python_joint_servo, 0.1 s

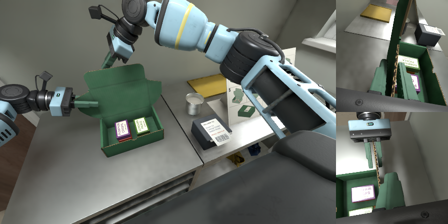R joints 116 17 -80 63 110 -66 -49, 629 7 1184, 20 64 -74, 97 -1 25, 0. L joints 91 32 -71 63 139 -66 -78, 606 88 1065, -2 -94 -34, -100 2 0, 16. Torso joints 472. Base. Head -22 45. Camera 145 -31 1394, 65 -27 -71, -38 -93 0
right.servo_j([2.020, 0.302, -1.400, 1.108, 1.922, -1.152, -0.859])
right.gripper.move(0.000)
left.servo_j([1.582, 0.558, -1.231, 1.102, 2.430, -1.145, -1.360])
left.gripper.move(0.016)
torso.move(0.472)
base.move(0.000, 0.000, 0.000)
head.move(-0.386, 0.786)

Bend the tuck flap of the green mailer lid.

right.servo_j([2.029, 0.303, -1.415, 1.188, 1.908, -1.128, -0.771])
left.servo_j([1.582, 0.560, -1.232, 1.107, 2.428, -1.141, -1.355])
left.gripper.move(0.000)
